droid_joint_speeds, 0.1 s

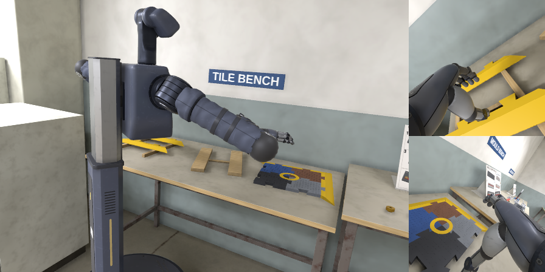R joints 55 47 -73 122 1 -89 103, 573 -201 184, 49 3 -87, 77 -48 42, 96, tips 15 -36 106, 22 130 107, 4 130 108, -12 131 104, -31 125 83. L joints 72 126 -120 127 -19 -26 115, 275 546 108, 28 7 -96, -83 -49 -27, 65, tips 15 -7 124, 21 -86 125, 4 -87 125, -12 -89 121, -27 -88 109. Torso joints 688. Base. Camera -328 -1078 530, 51 83 -24, 86 -51 6

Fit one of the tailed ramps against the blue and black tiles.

[0.00, -0.01, 0.00, -0.01, 0.00, 0.00, 0.00, 0.00, 0.000, 0.000, 0.000, 0.000, 0.000, 0.000, 0.000, 0.000, 0.000, 0.000, 0.000, 0.000, 0.000, 0.000, 0.000, 0.05, 0.20, -0.24, -0.14, -0.13, 0.37, 0.02, 0.32, -0.005, 0.083, -0.001, 0.005, -0.052, 0.000, 0.000, -0.029, 0.000, 0.000, 0.000, 0.000, 0.000, 0.000, 0.000, 0.000, 0.000, 0.000, 0.00]
